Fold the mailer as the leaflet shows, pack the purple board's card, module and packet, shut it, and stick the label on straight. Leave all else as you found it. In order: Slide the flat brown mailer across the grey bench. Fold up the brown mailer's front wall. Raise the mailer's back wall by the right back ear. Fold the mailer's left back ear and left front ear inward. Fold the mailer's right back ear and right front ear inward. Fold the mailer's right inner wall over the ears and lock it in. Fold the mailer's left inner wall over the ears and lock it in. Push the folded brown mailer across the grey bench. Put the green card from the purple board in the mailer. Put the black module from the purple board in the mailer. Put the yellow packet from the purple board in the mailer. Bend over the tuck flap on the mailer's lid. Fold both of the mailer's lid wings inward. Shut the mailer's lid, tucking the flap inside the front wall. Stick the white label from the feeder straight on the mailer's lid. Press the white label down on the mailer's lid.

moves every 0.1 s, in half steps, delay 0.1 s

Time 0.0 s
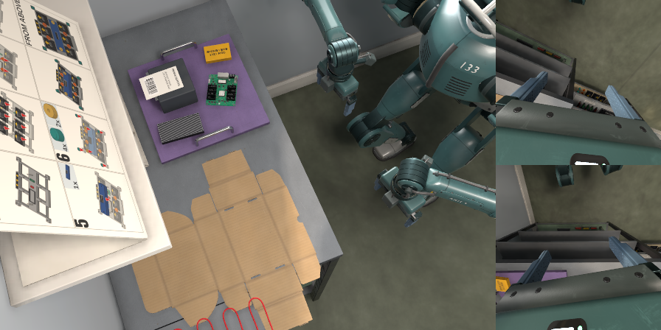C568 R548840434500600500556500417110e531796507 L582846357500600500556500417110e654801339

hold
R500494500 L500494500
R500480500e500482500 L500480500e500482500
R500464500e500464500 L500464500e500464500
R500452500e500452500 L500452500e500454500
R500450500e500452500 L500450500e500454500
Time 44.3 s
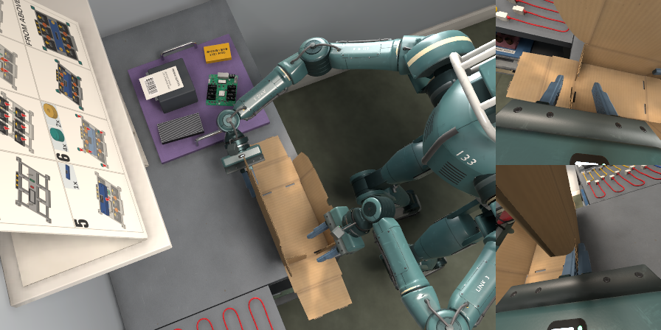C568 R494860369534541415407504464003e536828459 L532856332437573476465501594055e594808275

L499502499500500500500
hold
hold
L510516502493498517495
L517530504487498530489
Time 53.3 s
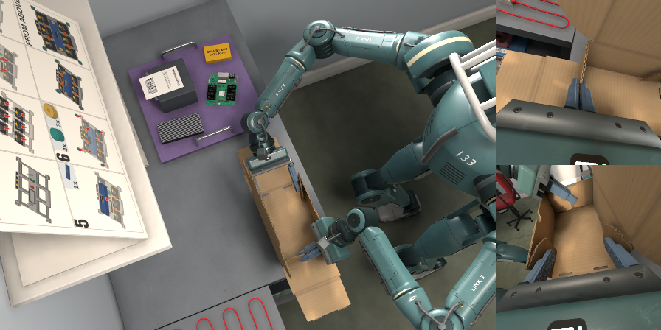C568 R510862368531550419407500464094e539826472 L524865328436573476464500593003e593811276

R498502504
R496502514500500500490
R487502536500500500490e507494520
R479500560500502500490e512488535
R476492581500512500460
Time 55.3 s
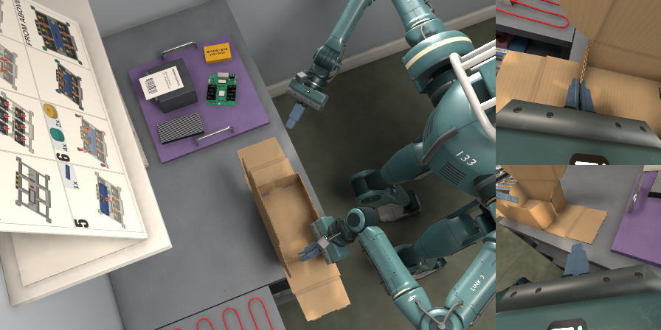C568 R516861422451550429417499556000e586807518 L524865329436573476464500593003e592811276

R492516497500498500500 L500504500504500502500
R486532494 L500502497511500503500
R485534489 L502502496514500506500
R482526484 L502504496512500505500
R464514457 L500504497508500503500
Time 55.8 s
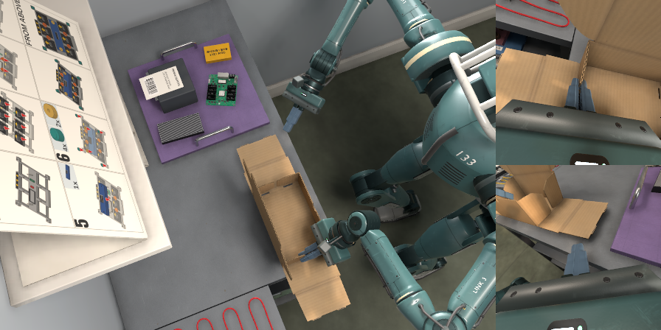C568 R513866420452550428417499556000e580810516 L524865328435573480464493593003e596812274

R445506433503500500500
R449496444513506502500
R463486471522514504500
R475474490520518501500 L501504504496504498500
R479468492509520495500 L498504507494506497500
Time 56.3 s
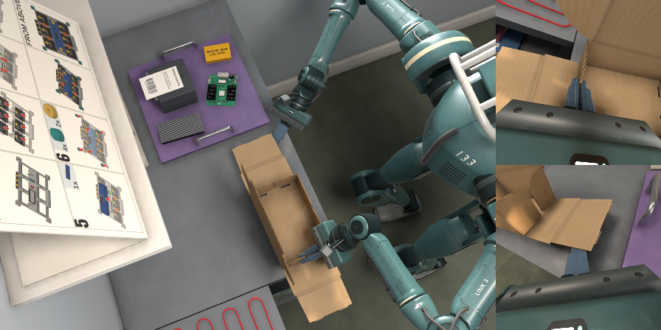C568 R503866409447556437421492560000e567817508 L524865327434573480462491592003e596813274

R482466489502520490500 L500504508492506497500
R484464485501518489500e473492482 L500504506490506495500
R486460475501518489500 L500504506489508497500
R488456465501520489500 L500504506489508497500
R495450453503520489500
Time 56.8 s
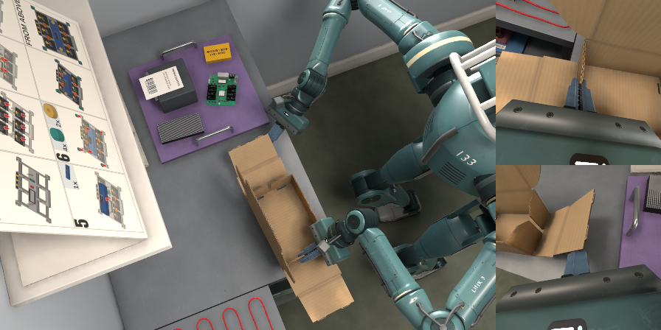C568 R499857405442563448432498573000e559816502 L524865328437574475461498592004e592812276

R499442442506518489500
R503446435508518490500
R503454432508518490500
R503466435508516490500
R505476439506514492500e452486420
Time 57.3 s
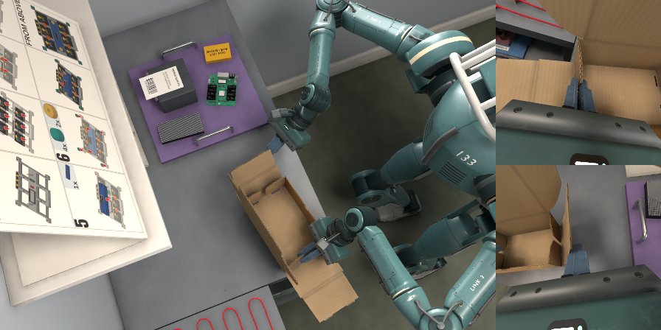C568 R500844389441571461445499583000e543815483 L524865328438574474461499592007e592812277

R504486451505512493500e465484437
R502494463503510494525
R503500473503512492500
R503506479505516488533
R503508479506518486500
